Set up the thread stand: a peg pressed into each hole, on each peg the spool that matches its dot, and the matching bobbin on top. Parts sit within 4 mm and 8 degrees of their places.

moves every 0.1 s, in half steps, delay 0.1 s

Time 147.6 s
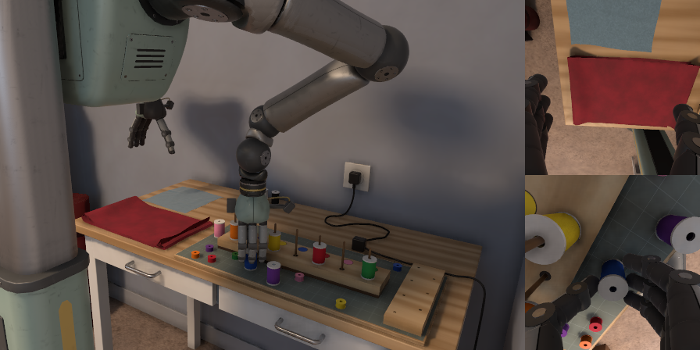C516 R493614475500600500506500400027t500477645i523519647m500522647r477518646e550500450 L415573567500600500584500446126t500576645i523426647m500426647r477426647e351468552

Rt500507498i500498499r500499499e500496503
R500498497t500507498
R499492498m500495499
R499482498500502500500m500494499r500499500
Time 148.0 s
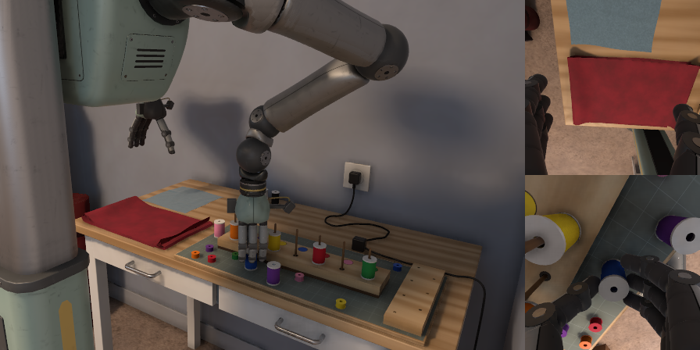C516 R493614475500600500506500400025t500479644i523517646m500522646r477518645e550499450 L415573568500600499584500446126t500576645i523426647m500426647r477426647e351468552

R502460499500512500500m500493499
R506442498500524500500t500504499i500499500r500499500
R516430498498532501500m500492498
R526426497498536501500
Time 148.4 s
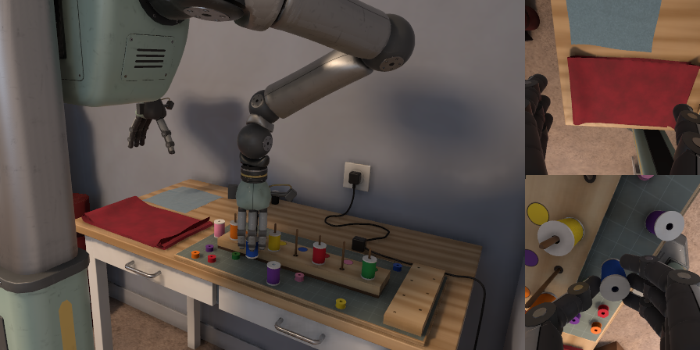C516 R494604475500600499493499400024t500480644i523516646m500522647r477517645e552495449 L415573568500600499584500446126t500576645i523426647m500426647r477426647e351468552

R541432494496536501500
R556442494496538501500e528448455
R568458495497538500500e527460446
R573474496497536500500e524476440
